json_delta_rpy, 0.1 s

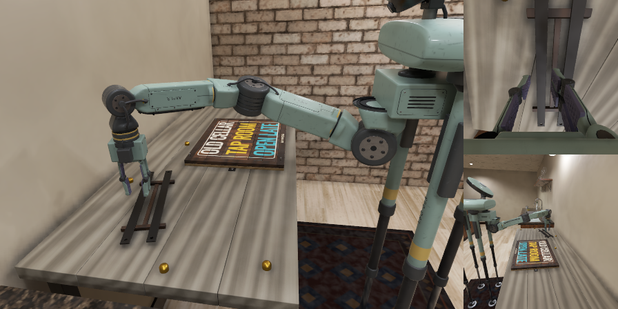R 860 170 57, 0 -1 -100, -97 -26 0, 38. Base. Camera 451 808 479, 19 -89 -42, -98 -19 -4

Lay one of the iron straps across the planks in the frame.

{"arm": {"position": {"x": 0.3, "y": -0.1, "z": -1.2}}}
